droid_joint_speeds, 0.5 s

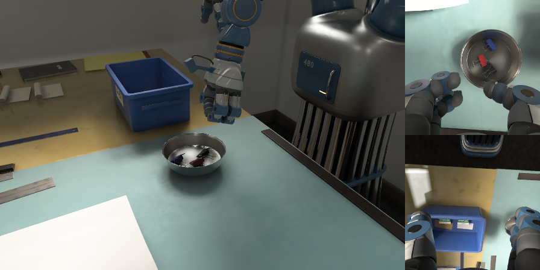R joints -4 41 14 92 -34 59 -54, 510 -79 270, 0 0 -100, 0 100 0, 115, tips 0 -72 116, 15 70 117, -15 70 117. L joints -8 62 -18 73 -24 29 104, 656 205 137, 32 13 -94, -4 -99 -15, 28, tips 0 26 108, 15 -25 110, -15 -25 109. Torso joints 264. Camera 943 766 449, -36 -79 -50, -91 42 -1

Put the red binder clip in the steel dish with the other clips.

[0.00, 0.00, 0.00, 0.00, 0.00, 0.00, 0.00, 0.00, 0.000, 0.000, 0.000, 0.000, 0.000, 0.000, 0.000, 0.000, 0.000, -0.08, -0.15, -0.05, 0.22, -0.01, -0.06, 0.04, 0.75, 0.000, 0.000, 0.000, 0.000, 0.000, 0.000, 0.000, 0.000, 0.000, 0.000]
